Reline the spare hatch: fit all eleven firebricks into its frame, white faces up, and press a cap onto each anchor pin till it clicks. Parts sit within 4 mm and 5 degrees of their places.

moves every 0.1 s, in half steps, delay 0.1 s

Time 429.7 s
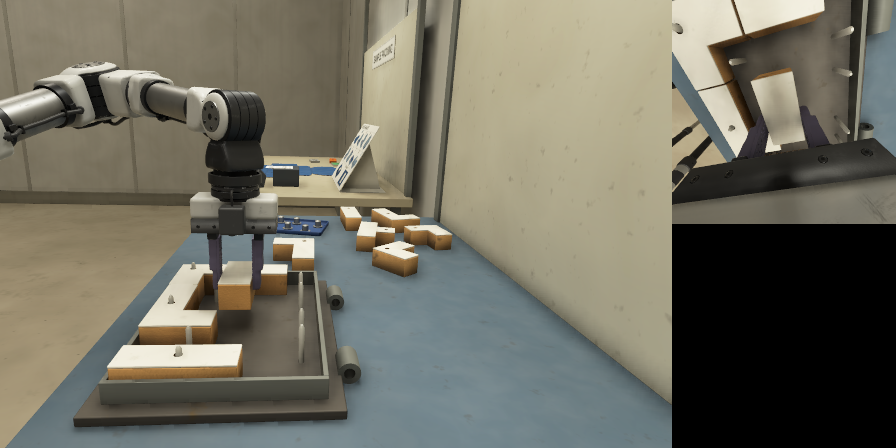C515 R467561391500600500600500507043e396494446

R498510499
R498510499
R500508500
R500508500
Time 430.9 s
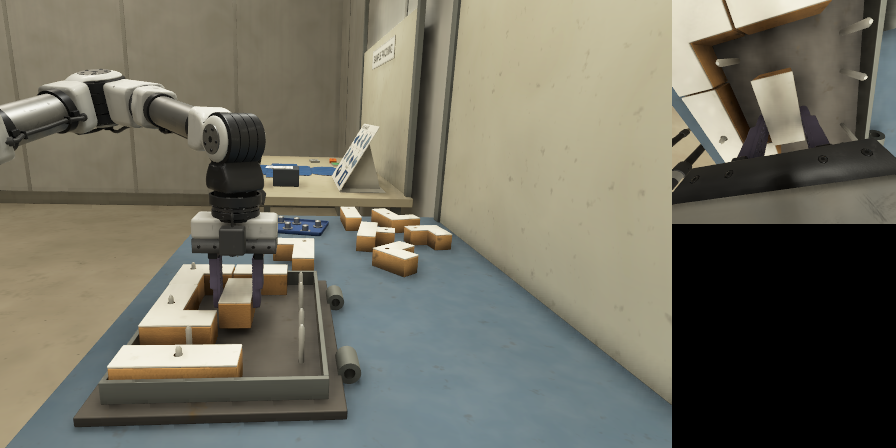C515 R467568391500600500600500507043e398497447

R499510502
R499508502500500500510
R500504500500500500507
hold
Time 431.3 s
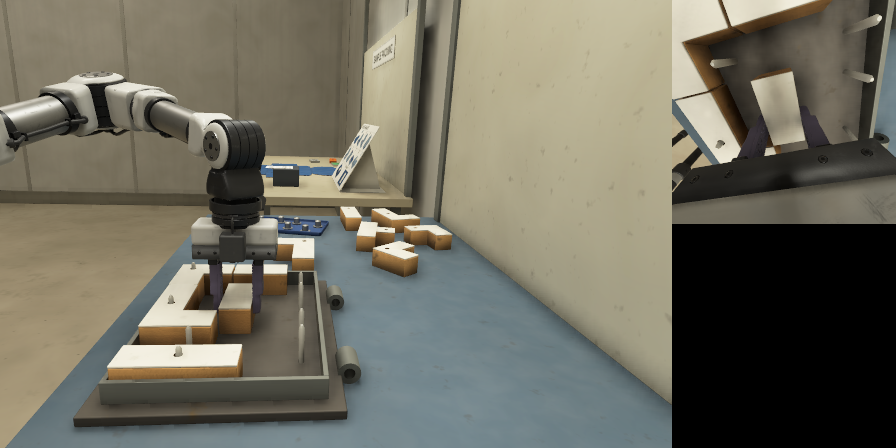C515 R467569391500600500600500507043e398498447

hold
hold
hold
hold
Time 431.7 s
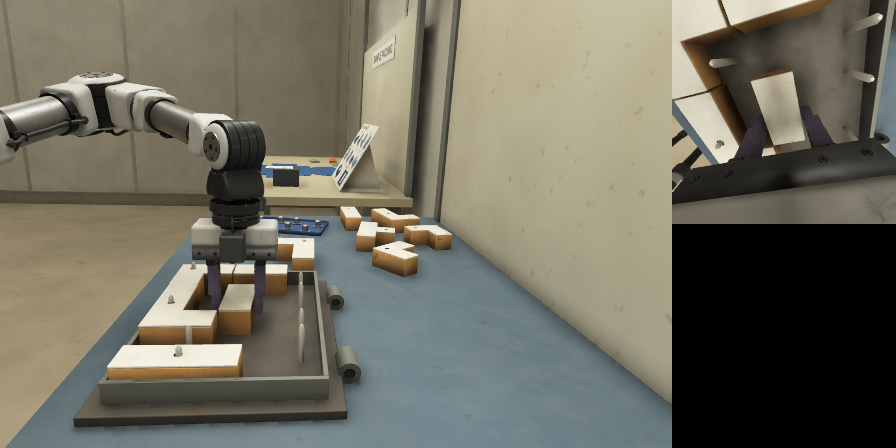C515 R467569391500600500600500507050e398498447

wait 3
R500480500
R500458504
R503444524e478484502
R509444550500500500540
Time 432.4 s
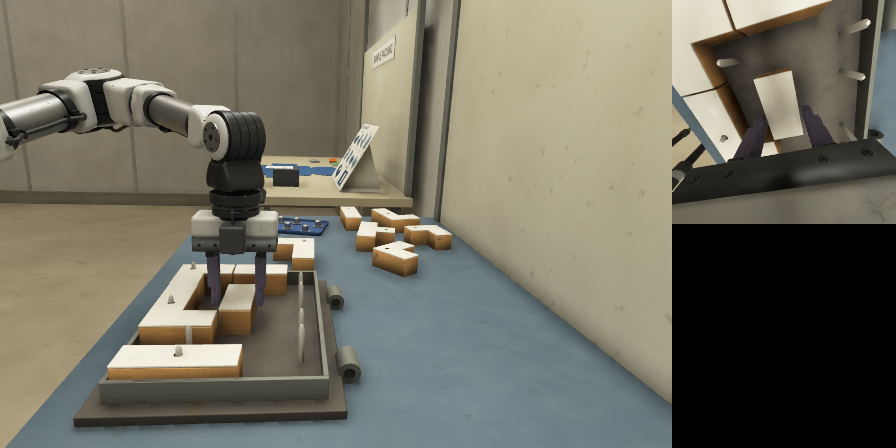C515 R467564392500600500600500507050e396495447

R514462583500500500540
R518480608500502500540
R519492620500502500540
R518496622500500500540
